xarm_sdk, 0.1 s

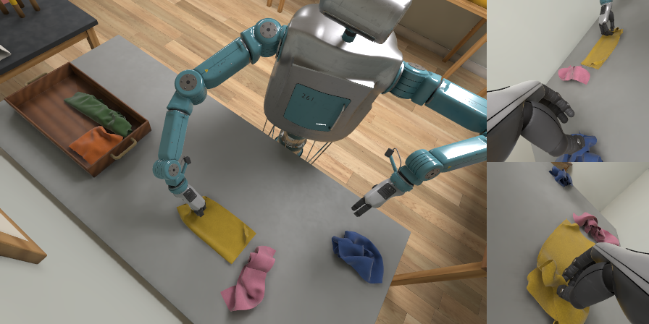R 564 -309 824, 0 0 -100, 41 91 0, 0, tips 16 43 122, 21 57 124, 4 56 124. L 438 224 1012, 0 1 -100, -81 58 1, 34, tips 15 -23 125, 21 -72 126, 4 -71 125. Base. Camera 854 -157 1792, -49 -4 -87, -29 95 12
right.set_servo_cartesian([564.2, -309.1, 824.0, 179.8, 0.0, 156.0])
right.set_gripper_position(0)
right.move_thumb(16.4, 42.6, 122.1)
right.move_index(21.3, 57.2, 124.3)
right.move_middle(3.9, 55.5, 123.6)
left.set_servo_cartesian([438.3, 223.6, 1011.7, 179.7, 0.4, -125.4])
left.set_gripper_position(299)
left.move_thumb(14.7, -22.7, 124.6)
left.move_index(21.0, -71.5, 125.5)
left.move_middle(4.0, -71.4, 125.5)
base.move(0.0, 0.0, 0.0)

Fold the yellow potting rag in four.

right.set_servo_cartesian([563.9, -310.1, 825.1, 179.8, 0.1, 156.0])
right.set_gripper_position(25)
right.move_thumb(15.4, 35.6, 123.1)
right.move_index(21.3, 62.2, 124.3)
right.move_middle(3.9, 64.5, 124.6)
left.set_servo_cartesian([438.3, 223.6, 1011.6, 179.7, 0.4, -125.4])
left.set_gripper_position(301)
left.move_thumb(14.8, -22.4, 124.6)
